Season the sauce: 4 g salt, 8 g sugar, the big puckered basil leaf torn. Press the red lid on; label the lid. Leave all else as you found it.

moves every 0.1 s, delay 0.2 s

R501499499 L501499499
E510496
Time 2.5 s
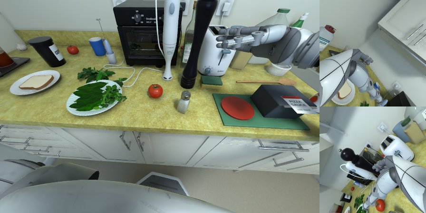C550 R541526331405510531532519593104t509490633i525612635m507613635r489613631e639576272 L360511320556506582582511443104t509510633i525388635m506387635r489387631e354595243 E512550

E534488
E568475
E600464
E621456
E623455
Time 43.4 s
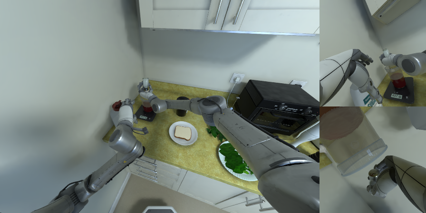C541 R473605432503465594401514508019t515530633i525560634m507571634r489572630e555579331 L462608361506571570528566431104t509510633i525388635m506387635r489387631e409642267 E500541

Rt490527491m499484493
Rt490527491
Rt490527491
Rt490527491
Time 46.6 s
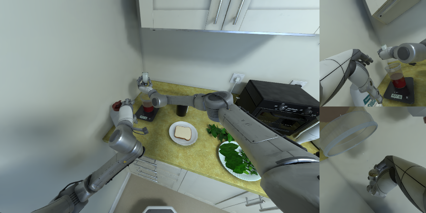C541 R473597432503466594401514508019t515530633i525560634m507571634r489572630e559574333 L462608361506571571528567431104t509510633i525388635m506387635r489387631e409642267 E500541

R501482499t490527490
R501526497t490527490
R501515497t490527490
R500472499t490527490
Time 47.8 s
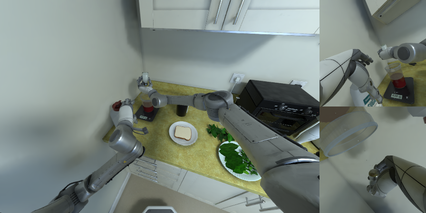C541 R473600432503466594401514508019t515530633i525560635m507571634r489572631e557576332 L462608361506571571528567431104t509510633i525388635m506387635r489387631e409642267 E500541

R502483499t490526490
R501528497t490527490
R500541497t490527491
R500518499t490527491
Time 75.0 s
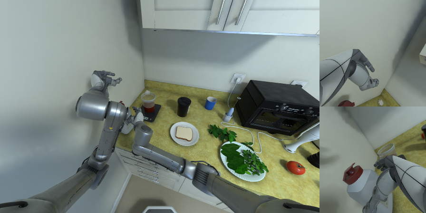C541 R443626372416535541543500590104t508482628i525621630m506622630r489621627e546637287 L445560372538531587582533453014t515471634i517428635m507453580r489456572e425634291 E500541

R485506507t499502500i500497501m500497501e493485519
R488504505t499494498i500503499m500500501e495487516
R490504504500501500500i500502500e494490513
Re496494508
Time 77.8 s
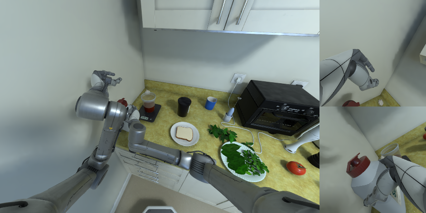C541 R445621374420536548550495587098t510497634i525612632m506610635r489611632e549631295 L446560371538532587582532452014t515471634i517428635m507453580r489456572e425634291 E500541

R549494504510510493500t494533501e527504496 L532513503490508500500e495490512
R549495504510510492500t493533501e528503495 L536516504487509500500e499489514
R548495504510511492500t493533501r501495501e527502496 L539518503486510500500e509491514
R549495504509511492500t492533501e527501496 L541519502486511500500e504490514
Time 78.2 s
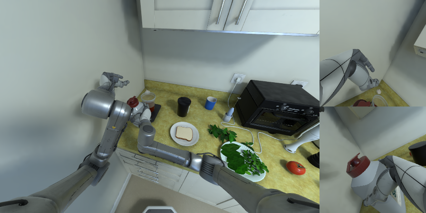C541 R465619376431537563559479578098t510496634i525612632m506610635r489610632e560633293 L457566373546542578577525441014t515471634i517428635m507453580r489456572e425631295 E500541

R550495504510511492500t492533501e527500495 L542522500486511500500e502491512
R549495504510511492500t491533501e527499495 L540524499486511501500e507494508
R548497503510511492500t491533501e527498495 L540525497487510500500e503494507
R544497503509510493500t491533501e525497496 L536524497488509500500e500495506
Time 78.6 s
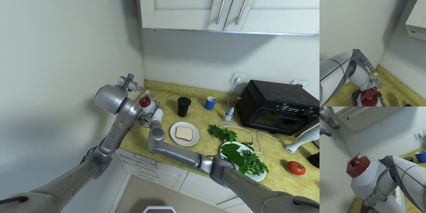C541 R485618379446534577567463564098t510496634i525611633m506609636r489610632e571634290 L474576373557556560567512426014t515471634i517428635m507453580r489456572e428628299 E500541

R538496503508509493500t490533501e521497497 L530522497490507500500e502497504
R527496502506506495500t490533500e515497498 L522516496493506500500e501498503
R514497500504503497500t489533500m502486500 L511507497e497498503
Rt489533500 Le497498502
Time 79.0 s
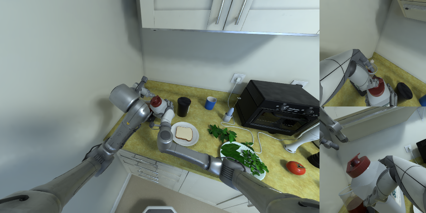C541 R501617381458530586571452552098t510495633i525610633m506609636r489609632e580633288 L487586372562564546559501419014t515471634i517428635m507453580r489456572e429627301 E500541

Rt489533500
Rt489533500 L499499498
Rt489533500
R501497498501501498500t489532500
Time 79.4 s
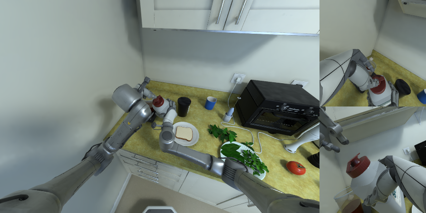C541 R502617381459530586571451551097t510496633i525610633m506608636r489609632e581633288 L488586372563564545558500418014t515471634i517428635m507453580r489456572e428626301 E500541

Rt489532500m501486500 L505501501499500502500
Rt489532500 L510504505497500504500
Rt489532500 L516508509496500505500
Rt489532500r501496501 L518510510497500505500e504489512
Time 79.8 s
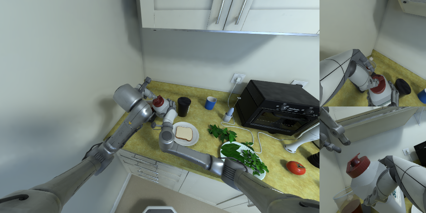C541 R502617381460530587571450550097t510496633i525610633m506608636r489609632e581633288 L490587373561566543558500418014t515471634i517428635m507453580r489456572e430625303 E500541

Rt489532500i500482503 L515510509498499504500e496489511
Rt489532500r501495501 L510509506e493491507
Rt489532500m502485500 L507508503e496496502
Rt489532500 L506507502
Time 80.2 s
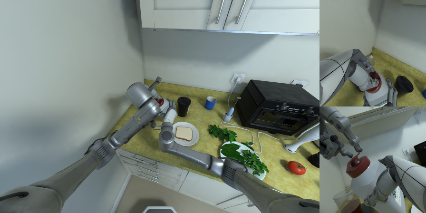C541 R502617381460530587571450550096t510496633i525610633m506608636r489609632e580633288 L496592377557571541558500419014t515471634i517428635m507453580r489456572e430622306 E500541

Rt489532500 L504504501
Rt489533500
Rt489533500
Rt489533500
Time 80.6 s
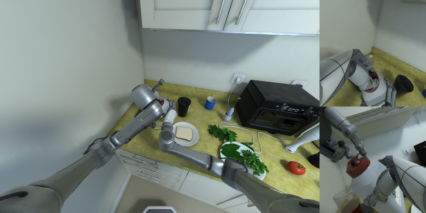C541 R503618381460530587571450550096t510496633i525610633m507608636r489609632e580633288 L498594378557571541558500419014t515471634i517428635m507453580r489456572e430622306 E500541

Rt489533500 Lt500499500
Rt489533501i500483504m501485501 Lt501496500i500503500
Rt489533501
Rt489533500 Lt501496500i500504500
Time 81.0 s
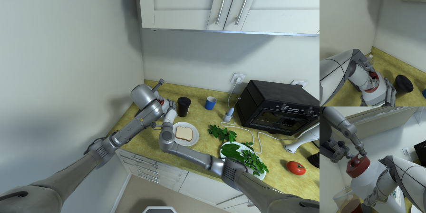C541 R503618381460530587571451550097t510496633i525610633m507608636r489609632e581633288 L498594378557571541558500419013t515470634i517429635m507453580r489456572e430622306 E500541

Rt489534500m502487500 Lt501496500i500504500
Rt489534500 Li500504500
Rt489534500i500482503 Lt501496500i500499500
Rt489534500 Lt501495500
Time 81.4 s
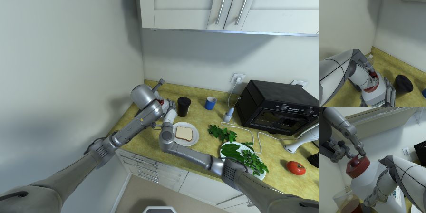C541 R502618381460530587571451550097t510496633i525611633m507608636r489608632e580633288 L498594378557571541558500419009t516467634i517433636m507453580r489456572e430622306 E500541

Rt489534500 Lt501495500
Rt489534500i500483503 Lt501494500
Rt489534500i500484503 Lt501494500
Rt489534500 Lt501494500
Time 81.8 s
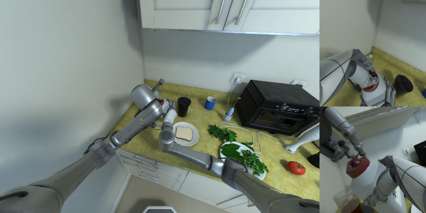C541 R502618381460530587571451550097t510496633i526610633m507608636r489608632e580633288 L498594378557571541558500419006t516464635i517431635m507453580r489456572e430622306 E500541

Rt489534500 Lt501493499
Rt489534500 Lt501493499
Rt489534500 Lt501495498i500503499
Rt489534500 Lt502481493i503518494m500500497r500500498
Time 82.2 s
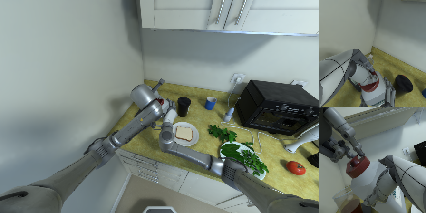C541 R502618381460530587571450550097t510496633i526610633m507608636r489608632e580633288 L498594378557571541558500419001t517459635i517431635m507453580r489456572e430622306 E500541

Rt489534500 Lt504469485i505530487r500500497
Rt489534500 Lt505463480i507535483m500500496r500500497
Rt489534500 Lt505464481i506534483m500500497r500500497
Rt489534500 Lt504466482m500500497r500500497
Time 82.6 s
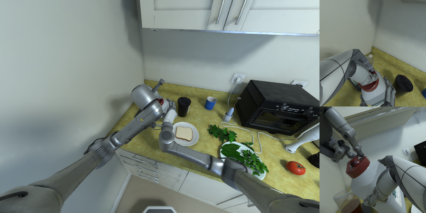C541 R502618381460530587571450550097t510496633i526610633m507608636r490609632e580633288 L498595378557571541558500419000t518455633i517434635m507453577r489456569e430622306 E500541

Rt489534500 Lt504466482m500500497r500500497
Rt489534500 Lt503475486i505524488m500500497r500500497
Rt489534500 L499499498t499509503i499492503m500501503r500500502
Rt489534500 Li499496503m500501507r500500506
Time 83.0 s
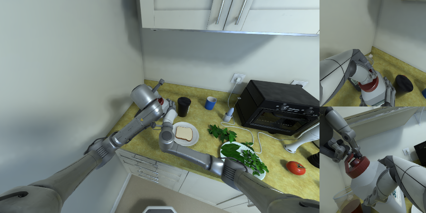C541 R502618381460530587571450550097t510496633i526610633m507608636r490609632e580633288 L498595378557571541558500419000t519450632i518440633m507452574r489456565e430622306 E500541

Rt489534500 Li499498502
Rt489534500 Li500502501
R500497498t489534500 L500499498i500504500
Rt489534500 L498497497i501505500
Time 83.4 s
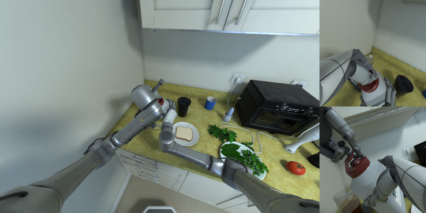C541 R502618381460530587571450550097t510496633i526610633m507608636r490609632e580633288 L497595378557571541558500419000t518455634i517437636m507453580r489456571e430622306 E500541

Rt489534500 L497496495i501506500
Rt489534500 L494493492t500499500i501506500
Rt489534500 L491490490t502484494i503516493m500500498r500500498
Rt489534500 L488490488t504470486i506529484m500500496r500500497
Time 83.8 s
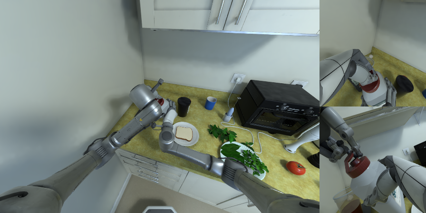C541 R502618381460529587571450550097t510496633i526610633m507608636r490609632e580633288 L496593377557571541558500419000t517458634i518441636m507453581r489456571e429622306 E500541

Rt489534500 L487491487t505463480i507534478r500500497
Rt489534500 L485493487t505465481m500500496r500500497
Rt489534500 L484494487t504466481m500500497r500500497
Rt489534500 L484498486t504466481m500500497r500500497
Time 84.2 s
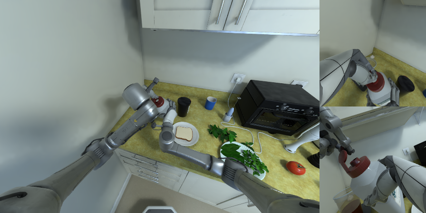C541 R502618381460529587571450550097t510496633i526610633m507608636r490609632e581633288 L491590373557571541558500419000t518454633i518445635m507453576r489456568e427622305 E500541

Rt490534500 L484502487t504466481m500500497r500499497e486504493
Rt490534500 L485505488499500501500t504466481m500500497r500499497e485505491
Rt490534500 L486507489t504466481m500500497r500499497e486506489
Rt490534500 L488509489t504466481m500500497r500499497e488508487
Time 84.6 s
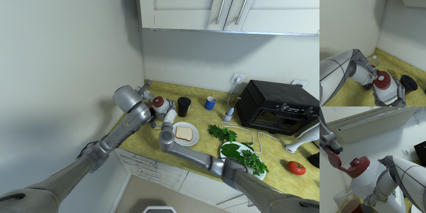C541 R502618381460530587571450550097t510496633i526610633m507608636r490609632e581633288 L484591368557571541558500419000t518454633i518445635m507453572r489455564e422624302 E500541

Rt490534500 L489510491500500500500t504466481m500499497
Rt490534500 L492509492t506470484i506530482m500500497r500499498
Rt490534500i499484503 L494508494t505477489i505522488m500499497r500499497
Rt490534500 L497506496t503486493i503514493m500499497
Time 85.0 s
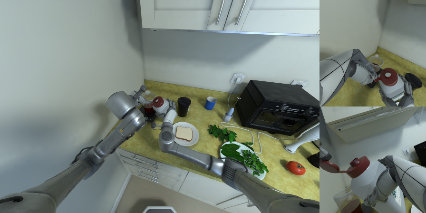C541 R502618381460530587571450550097t510496633i526610633m507608636r490609632e581633288 L480595365557571541558500419000t518454633i518445635m507452569r489454561e417628297 E500541

Rt490534500 L498502497t501495497i501506498m500499497r500499498
Rt490534500 L498491497t500502499i500499500m500499498r499498499
Rt490534500 L497480496t500502499m500500502r500500502
Rt490534500 L497474495t500501500i500499500m500501505r500501504
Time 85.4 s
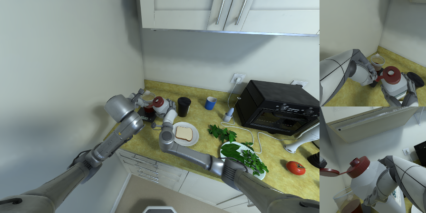C541 R502618381460530587571450550096t510496633i526610633m507608636r490609632e581633288 L479596364557571541558500419000t518455632i519443635m507451565r489453558e416628296 E500541

Rt490534500 L497475495t499505501i500498502m500502515r501504513e503486517
Rt490534500 L498483497e500490512
Rt490534500 Lt499503501i499501500
Rt490534500 Li500503499
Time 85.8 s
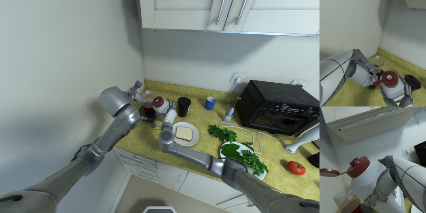C541 R502618381460530587571450550096t510496633i526610633m507608636r490609632e580633288 L477587363557571541558500419000t517460633i518440637m507454578r490457569e418624302 E500541

Rt490534500 L500499498i500503499
Rt490534500 Lt500499501
Rt490534500
Rt490534500 L498493500502499498500t500498500i500501500
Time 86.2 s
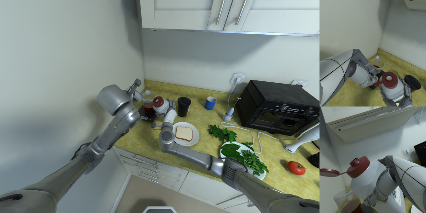C541 R502618381460530587571450550096t510496633i526610633m507608636r490609632e581633288 L477587363557572541558500419000t517461634i518443636m507453580r490457571e418623302 E500541

Rt490534500 L496482503505498496500t501496500
R498496498499499501500t490534500 L493470506509496493500
R495494499496498503500t490534500 L491462509512495491500t501496500i500502499
R490491500494496506500t490534500 L489457511513494490500t500494498i501508497e499491509
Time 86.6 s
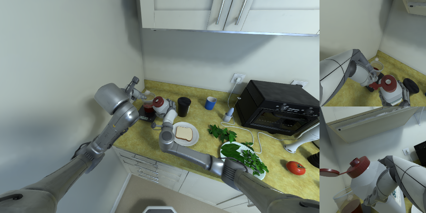C541 R502618381459530586571451551096t510496633i526610633m507608636r490609632e580633288 L476581365559566547560502420000t517458634i518443636m507453580r490457571e418622303 E500541

R487488501492494509500t490534500 L489455512514494490500t502480492i504522491m500500497r500499498e500490510
R486488501490493511500t490534500 L489459511513494490500t501487495i503515494r500500497e501491509
R486488502489493511500t490534500 L492465508511495491500t501497499i501505499m500500496r500500497
R486488502490494511500t490534500 L495475505508496494500t500498499i500503499m500500497r500500497
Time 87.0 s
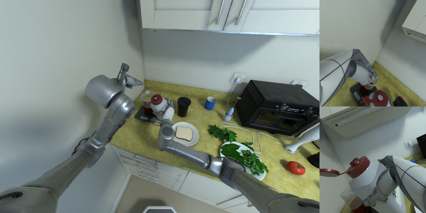C541 R497615382449534579572467561096t510496633i526610633m507608636r490609632e578633289 L471563371563547562567507426000t517456634i518446635m507453578r490456569e419618307 E500541

R486488501490494512500t490534500e490496508 Li500503499m500500497r500500497
R485488501490493512500t490534500e491495509 L500496499m500500497r500500497
R486488502489493511500t490534500e492495510 Lr499499498
R486488502489493511500t490534500e491495510 Li500502499
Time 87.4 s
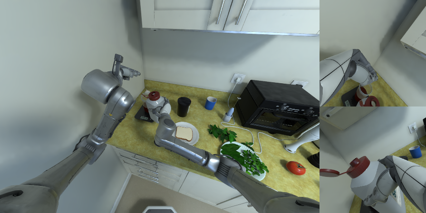C541 R490611383436535568570490571096t510496633i526610633m507608636r490609632e574632292 L470556373563540567570508429000t517458634i519446635m507453574r490456566e420617309 E500541

R485489502489494511500t490534500e491494510
R484490503490494512500t490534500e490494510 Lt501497499i500501500m500500501r500500501
R482492504489494512500t490534500e489494509 Lm500500502r500500502
R481495505489494512500t490534500e488494509 Li500499500
